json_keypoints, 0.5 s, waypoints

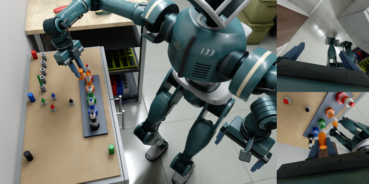R 390 -324 203, -10 39 -92, -97 -25 0, 23. L 298 320 277, 0 0 -100, 0 -100 0, 110. Base. Camera 751 322 939, -48 -43 -77, -70 71 4
{"right": {"points": [402.5, -370.4, 312.7, 410.7, -318.6, 202.7, 369.5, -329.5, 202.8]}, "left": {"points": [298.1, 319.6, 396.5, 298.0, 254.5, 276.6, 298.0, 384.5, 276.5]}, "base": [0.0, 0.0, 0.000]}

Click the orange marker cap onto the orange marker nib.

{"right": {"points": [365.3, -394.4, 309.7, 352.3, -342.8, 201.6, 334.1, -351.1, 201.8]}, "left": {"points": [298.1, 319.7, 396.5, 298.0, 254.7, 276.5, 298.1, 384.7, 276.5]}, "base": [-0.1, -0.2, 0.000]}
